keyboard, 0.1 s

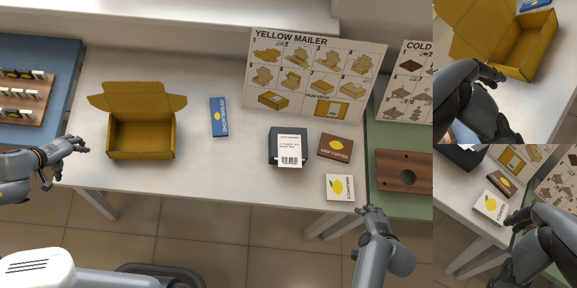R 444 1211 212, 0 100 0, 13 0 99, 96, tips 16 -13 122, 29 106 123, 6 107 124, -18 107 121. L -432 1171 408, 0 100 -2, -55 -1 -83, 96, tips 17 13 122, 29 -106 123, 6 -107 125, -18 -107 121. Base. Camera 1298, 1 93 37, 100 -1 0

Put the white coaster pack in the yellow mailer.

B 11 0 0.5
